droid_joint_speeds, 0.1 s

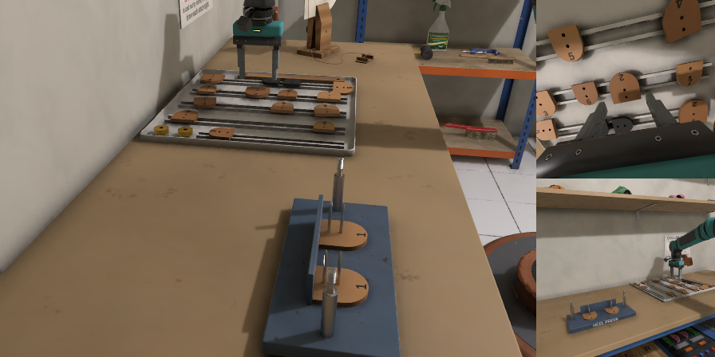R joints 13 19 86 0 74 73, 824 -180 856, 0 0 -100, 100 6 0, 67. Camera 589 958 1213, 16 -86 -48, -98 -18 1

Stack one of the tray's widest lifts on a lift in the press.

[0.00, 0.00, 0.00, 0.00, 0.00, 0.00, 0.39]
